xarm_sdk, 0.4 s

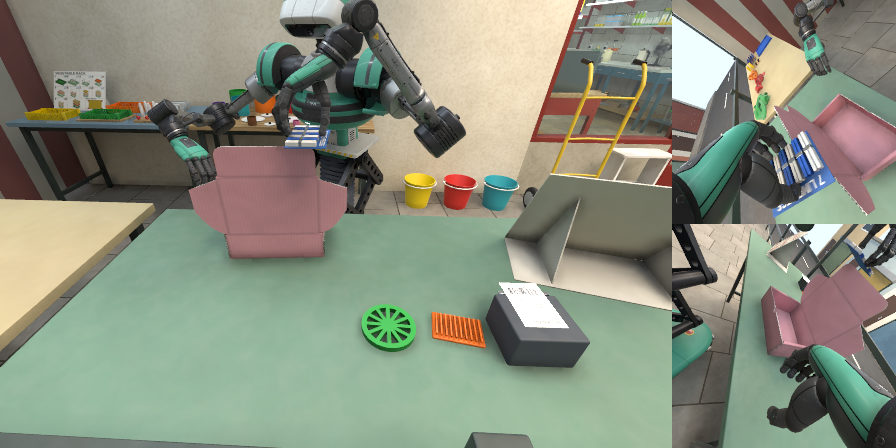R 478 -159 905, 6 5 -100, -4 100 5, 52, tips 15 13 124, 21 81 125, 4 81 125, -13 81 122, -28 83 109. L 480 257 1127, 17 12 -98, -52 85 1, 55, tips 15 -13 124, 21 -82 125, 4 -83 125, -13 -77 121, -28 -79 109. Base. Camera 972 665 1297, -70 -47 -53, -56 83 1
right.set_servo_cartesian([477.8, -158.8, 905.0, 177.2, 3.8, -177.7])
right.set_gripper_position(463)
right.move_thumb(14.8, 13.5, 124.2)
right.move_index(20.9, 80.8, 125.4)
right.move_middle(3.7, 80.8, 125.1)
right.move_ring(-13.0, 81.2, 121.6)
right.move_little(-27.5, 83.2, 109.1)
left.set_servo_cartesian([479.7, 257.4, 1126.8, 179.2, 11.8, -148.6])
left.set_gripper_position(486)
left.move_thumb(14.7, -12.6, 124.4)
left.move_index(20.5, -82.1, 125.4)
left.move_middle(4.0, -82.9, 125.0)
left.move_ring(-12.6, -76.7, 121.1)
left.move_little(-27.8, -78.9, 109.3)
base.move(0.0, 0.0, 0.0)

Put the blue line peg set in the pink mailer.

right.set_servo_cartesian([477.2, -159.4, 905.2, 177.1, 3.9, -177.7])
right.set_gripper_position(462)
right.move_index(20.9, 80.6, 125.4)
right.move_middle(3.7, 80.7, 125.0)
right.move_ring(-13.0, 81.1, 121.6)
right.move_little(-28.1, 82.9, 109.1)
left.set_servo_cartesian([448.3, 194.3, 1125.7, 179.2, 11.8, -148.7])
left.set_gripper_position(355)
left.move_thumb(15.9, -31.4, 121.5)
left.move_index(20.7, -70.9, 124.3)
left.move_middle(4.2, -76.1, 124.0)
left.move_ring(-12.6, -75.3, 120.8)
left.move_little(-27.8, -78.8, 109.3)
base.move(0.0, -0.1, 0.0)
